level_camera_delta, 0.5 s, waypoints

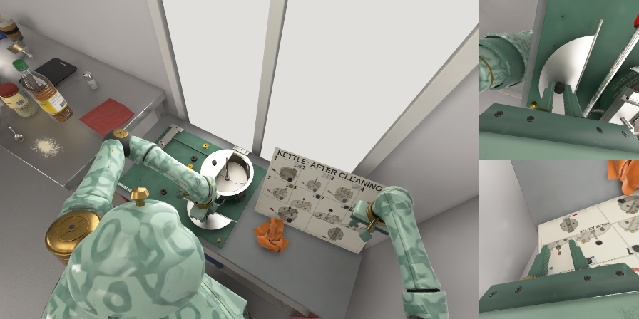R 412 790 238, 2 100 1, -87 1 49, 38. L -109 913 314, -4 100 -9, 41 10 91, 19. Base. Camera 966, 2 85 53, 100 -2 0

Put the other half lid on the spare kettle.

R500500500 L505421486506457504481 B500500500
